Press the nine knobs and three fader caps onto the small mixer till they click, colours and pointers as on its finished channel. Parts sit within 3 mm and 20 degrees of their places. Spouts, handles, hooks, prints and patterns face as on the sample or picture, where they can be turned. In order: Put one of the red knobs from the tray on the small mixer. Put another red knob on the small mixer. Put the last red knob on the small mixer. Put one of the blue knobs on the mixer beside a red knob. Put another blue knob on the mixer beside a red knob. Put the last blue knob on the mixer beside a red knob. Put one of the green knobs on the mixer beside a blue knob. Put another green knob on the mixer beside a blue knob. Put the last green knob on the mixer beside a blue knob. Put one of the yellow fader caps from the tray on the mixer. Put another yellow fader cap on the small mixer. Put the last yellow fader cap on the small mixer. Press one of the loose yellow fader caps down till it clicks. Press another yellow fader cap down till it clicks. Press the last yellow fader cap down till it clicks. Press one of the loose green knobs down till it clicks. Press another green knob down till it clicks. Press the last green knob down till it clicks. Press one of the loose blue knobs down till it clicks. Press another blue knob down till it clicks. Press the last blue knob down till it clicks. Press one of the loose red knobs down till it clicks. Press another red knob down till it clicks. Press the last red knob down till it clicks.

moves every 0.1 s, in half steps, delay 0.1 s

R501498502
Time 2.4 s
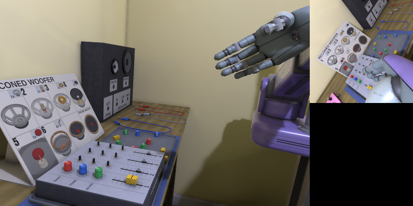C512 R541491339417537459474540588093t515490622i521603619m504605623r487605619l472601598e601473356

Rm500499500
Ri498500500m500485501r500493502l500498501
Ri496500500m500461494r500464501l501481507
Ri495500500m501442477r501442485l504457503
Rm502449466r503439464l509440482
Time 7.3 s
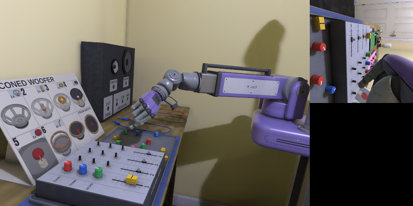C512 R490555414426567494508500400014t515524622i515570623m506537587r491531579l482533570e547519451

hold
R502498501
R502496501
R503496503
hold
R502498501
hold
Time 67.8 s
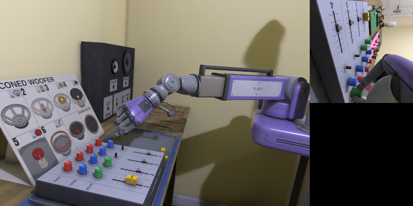C512 R482557397429570511485500401000t515536621i516562622m507532572r492528566l483530557e542520430

R513502403496496501500
R509508427
R506510461
R505508486
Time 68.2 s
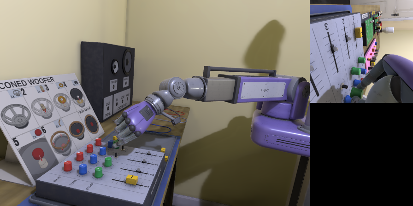C512 R484559381429570509486499401000t515536621i516562622m507532571r492528565l483531557e543521417

R502504501
hold
hold
hold
R501502504502486499500
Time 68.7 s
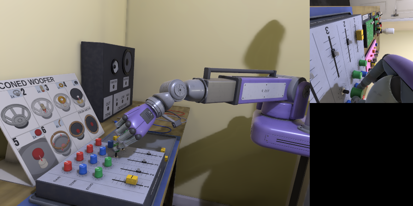C512 R484559381429570509486498401000t515536621i516562622m507532571r492528565l483531557e543522417

R500504506502474499500
R500504506502478499500
R501504504
R501508502
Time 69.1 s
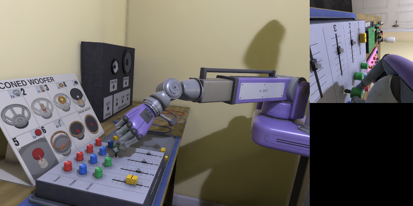C512 R484560382428570501499500400000t515536621i516562622m507532571r492528565l483531557e540522421

R501510502
hold
hold
hold
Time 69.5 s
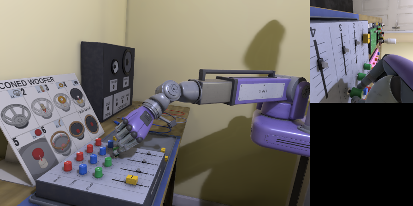C512 R484562382428570501499500400000t515536621i516562622m507532571r492528565l483531557e540524421

R502504501t501509497i501490498
R502508501t500499500i500499500r500499500
R500508500i500501500r500500501
Rr500501500
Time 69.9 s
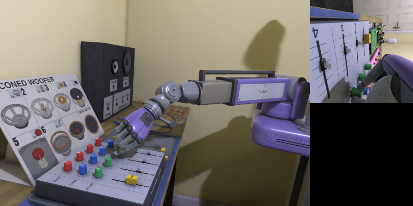C512 R484563382428570501499500400000t515534622i516563622m507532571r492528565l483531557e540525420

Rt500500499i500501500r500500499
Rt500499500i500501500r500500499
R502490501t500495500i500505500m500500501r499500500
R501480504t500491500i500508500m500500505r500500503l499501504
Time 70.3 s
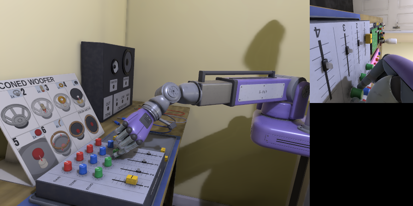C512 R484564381428570501499500400000t515533621i516565623m507532571r492528566l483531557e540525420

R501454510500498500500t500492500i499506500m499502510r499502509l499500506
R500434523500496500500i499502500m499502508l499500510
R499444558500490500500r499502508l500501507
R499474594500486500500t500500501m500501503l500501506
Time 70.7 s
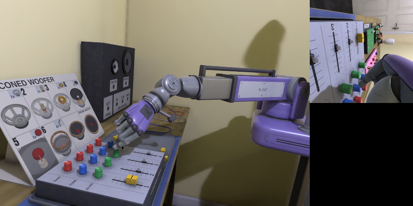C512 R484554384428570499501500400013t515525621i515571623m506533580r491530574l482531565e539516426

R496496615499482498500t500500501m500501503r500501503l500501502
R495502618501482498500m500501503l500500503
R494506616501482498500m500501503
R494510616502482499500m500501503l500500502
